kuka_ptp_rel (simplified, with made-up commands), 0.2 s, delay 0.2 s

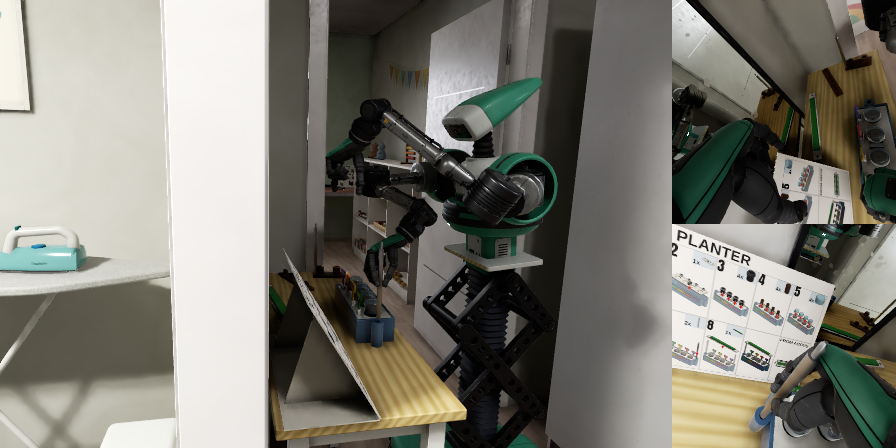R joints 92 -5 -100 96 46 -90 128, 415 183 179, 12 25 -96, 94 -33 3, 5, tips 15 35 124, 24 53 126, 6 56 125, -10 43 56, -22 42 51. L joints 92 46 -54 92 98 -88 -13, 505 147 423, 0 0 -100, -50 87 0, 48, tips 15 -4 124, 15 -90 125, 6 -44 74, -10 -41 66, -22 -40 60. Torso joints 289. Base. Camera 826 1310 549, -24 -95 -18, -97 24 3

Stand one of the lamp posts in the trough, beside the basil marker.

R: PTP_REL {A1 -2.31, A2 0.28, A3 0.78, A4 -0.25, A5 -2.16, A6 -0.72, A7 -0.94}
R: GRIP(0.0)
L: PTP_REL {A1 -0.19, A2 0.03, A3 -0.06, A4 0.05, A5 -0.06, A6 0.14, A7 -0.05}
L: GRIP(48.2)
SET_torso({t1 1.2})
